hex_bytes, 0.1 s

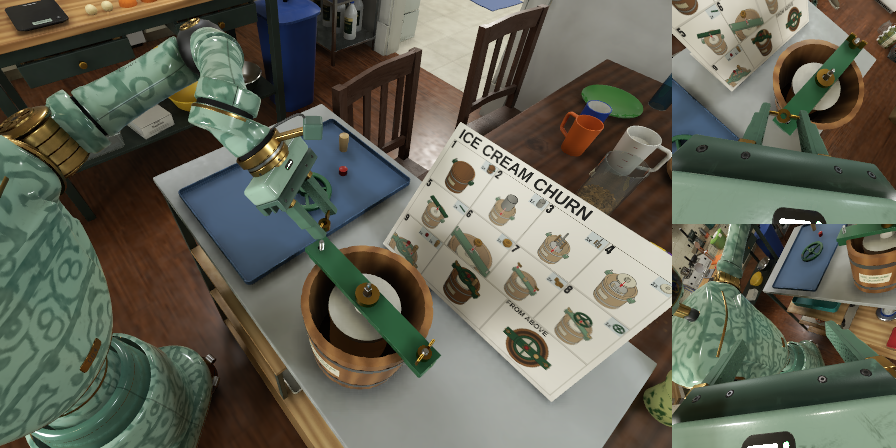R -250 339 28, -6 55 83, 91 37 -18, 110. L -4 449 362, 60 77 -20, -34 1 -94, 39. Base. Camera 686, 3 78 62, 100 -4 0

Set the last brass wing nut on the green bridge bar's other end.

8008008008008008000007EF81E8128027FC80CFFE800800800
